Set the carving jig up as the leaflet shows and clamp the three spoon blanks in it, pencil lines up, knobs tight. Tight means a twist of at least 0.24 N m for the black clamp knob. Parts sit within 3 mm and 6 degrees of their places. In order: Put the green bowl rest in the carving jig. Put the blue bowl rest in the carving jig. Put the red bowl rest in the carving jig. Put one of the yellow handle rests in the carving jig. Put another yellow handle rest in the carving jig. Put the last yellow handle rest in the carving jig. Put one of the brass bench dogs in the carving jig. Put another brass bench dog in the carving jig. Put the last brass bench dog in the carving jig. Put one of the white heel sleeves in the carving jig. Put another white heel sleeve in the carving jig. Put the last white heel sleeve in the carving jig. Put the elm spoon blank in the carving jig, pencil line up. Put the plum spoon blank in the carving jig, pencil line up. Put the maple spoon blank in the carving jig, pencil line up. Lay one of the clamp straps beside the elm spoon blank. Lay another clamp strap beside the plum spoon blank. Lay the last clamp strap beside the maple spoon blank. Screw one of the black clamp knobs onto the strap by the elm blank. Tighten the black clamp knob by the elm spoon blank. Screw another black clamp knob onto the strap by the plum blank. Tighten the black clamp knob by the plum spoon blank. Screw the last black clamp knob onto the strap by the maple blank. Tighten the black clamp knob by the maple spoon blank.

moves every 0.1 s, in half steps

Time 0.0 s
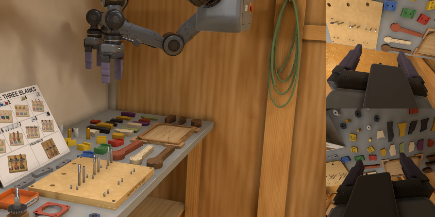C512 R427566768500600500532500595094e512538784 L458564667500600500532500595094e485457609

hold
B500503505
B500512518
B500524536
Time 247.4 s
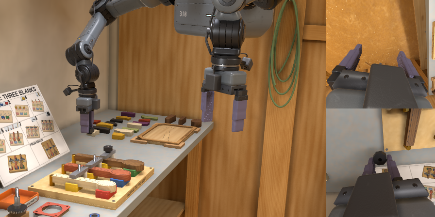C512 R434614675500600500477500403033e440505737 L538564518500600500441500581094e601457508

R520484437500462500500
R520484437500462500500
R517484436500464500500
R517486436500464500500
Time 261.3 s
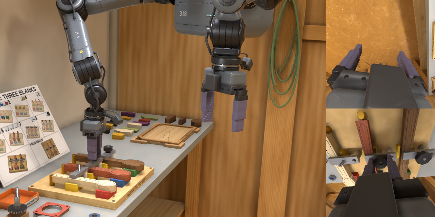C512 R448623626499600500523500597033e421502673 L538564518500600500441500581094e601457508

hold
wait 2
R500500500500544500500
R500500500500588500500
R500500498498602500500
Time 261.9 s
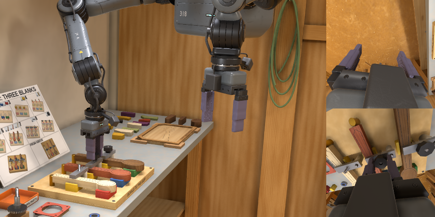C512 R448623626499600500553500585033e421504675 L538564518500600500441500581094e601457508

R500500498498604500500
R500500498500604500500
R500500498500604500500
R500500498498604500500
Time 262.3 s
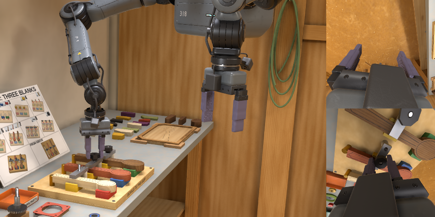C512 R448623626500600501597500522033e423510681 L538564518500600500441500581094e601457508

R500500498498604502500e506520520
R498500498500604500500
R498500498500604500500
R498500498500604502500
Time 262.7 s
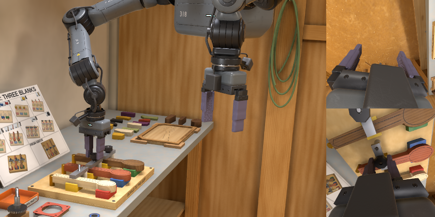C512 R448623626500600500584500446033e425515685 L538564518500600500441500581094e601457508

R498500498498604502500
R498500498500606502500
R498500498500604500500e508516510
R498500500500604500500
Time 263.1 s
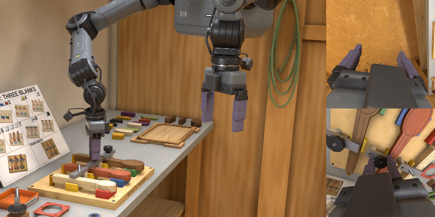C512 R448623626500600500521500402033e427519688 L538564518500600500441500581094e601457508

R498500500500604502500
R498500500500604502500
R498500500500604500500
R498500500500606500500
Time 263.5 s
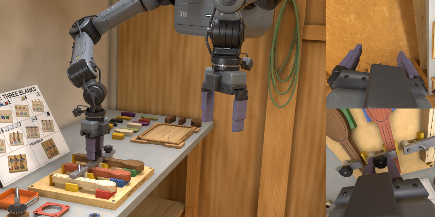C512 R448623626500600500445500416033e430524691 L538564518500600500441500581094e601457508

R498500500500606500500e511516508
R498500500500604500500
R500500500500604500500
R500500500500604502500
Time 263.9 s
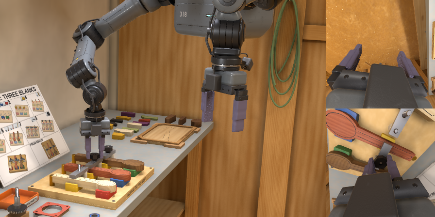C512 R448623626500600500402500481033e432528693 L538564518500600500441500581094e601457508

R500500500500604500500
R500500500500604500500
R500500500500604500500e513514507
R500500500500604500500
